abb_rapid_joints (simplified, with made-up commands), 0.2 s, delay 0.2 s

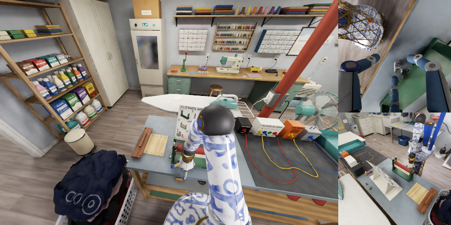R joints -17 35 1 132 -3 14 22, 376 107 848, 0 0 -100, 100 -1 0, 68, tips 0 -46 147, 35 20 149, -35 20 148. Torso joints 590. Base. Camera 25 163 1625, 77 11 -63, 14 -99 0
MoveAbsJ [-17.2,34.8,1.5,131.6,-2.9,13.6,21.9], v10, fine, tool0;
g_MoveTo 68.0;
Set_thumb [0.0,-45.5,146.8];
Set_index [34.9,20.0,148.5];
Set_middle [-34.8,20.3,148.5];
Set_torso [589.6];
Set_base [0.0,0.0,0.0];

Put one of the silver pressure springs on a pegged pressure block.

g_MoveTo 47.8;
Set_thumb [0.0,-45.0,146.8];
Set_index [20.5,11.5,147.9];
Set_middle [-20.8,12.3,147.9];
Set_base [0.0,0.1,0.0];
